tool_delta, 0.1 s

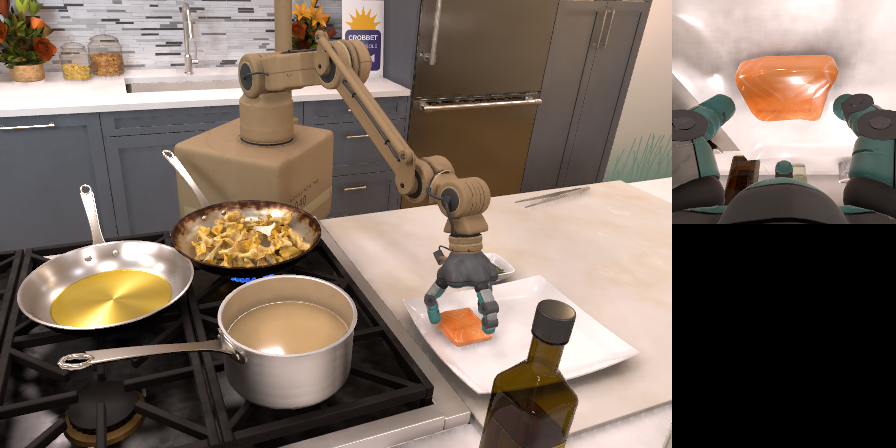R 269 585 828, 11 94 -32, 97 -17 -16, 101, tips 0 -61 119, 53 31 120, -53 31 120. Camera 653, 2 44 90, 100 -4 0

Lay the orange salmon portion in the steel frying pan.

R501500501500500499501t500499500i500500500m500500500
